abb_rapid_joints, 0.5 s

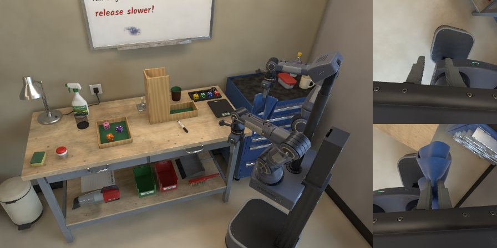R joints -19 -4 -6 103 -20 87 15, 334 -238 442, -1 0 -100, 1 -100 0, 10. L joints -18 -20 -9 122 -23 82 22, 251 272 391, 0 0 -100, 15 -99 0, 36. Torso joints 567. Base. Camera -216 1284 1435, 48 -61 -63, -77 -64 3
T_ROB_R: MoveAbsJ [-19.0,-4.4,-5.5,103.1,-19.8,86.9,15.2], vmax, fine, tool0;
T_ROB_R: g_MoveTo 9.9;
T_ROB_L: MoveAbsJ [-17.8,-20.3,-8.5,122.1,-22.9,82.0,22.5], vmax, fine, tool0;
T_ROB_L: g_MoveTo 35.6;
Set_torso [567.1];
Set_base [0.0,0.0,0.0];

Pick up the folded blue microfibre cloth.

T_ROB_R: MoveAbsJ [-18.9,-4.4,-5.6,103.0,-19.8,86.8,14.7], vmax, fine, tool0;
T_ROB_R: g_MoveTo 6.0;
T_ROB_L: MoveAbsJ [-17.9,-20.1,-8.2,122.1,-22.9,82.0,22.9], vmax, fine, tool0;
Set_base [-37.2,82.7,9.7];
